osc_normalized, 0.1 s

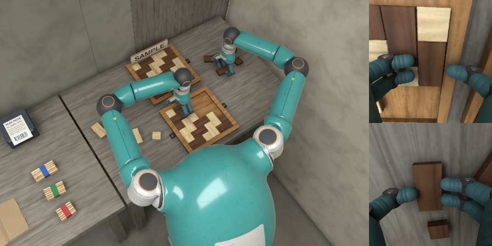R 575 -312 12, 0 0 -100, 99 13 0, 29, tips 0 -25 130, 12 20 131, -12 20 131. L 446 -43 21, 0 0 -100, 98 20 0, 40, tips 0 29 130, 12 -28 131, -12 -28 131. Base. Camera -292 314 1423, 42 -22 -88, -37 -93 5

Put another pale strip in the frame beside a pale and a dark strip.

[-0.012, 0.010, 0.052, 0.000, 0.001, 0.007, 0.78, 0.000, 0.011, -0.004, 0.000, 0.000, 0.000, 0.000, 0.000, 0.000, 0.003, 0.044, 0.027, 0.000, 0.000, -0.080, 0.31, 0.000, 0.000, 0.000, 0.000, 0.000, 0.000, 0.000, 0.000, 0.000, 0.000, 0.000, 0.000]
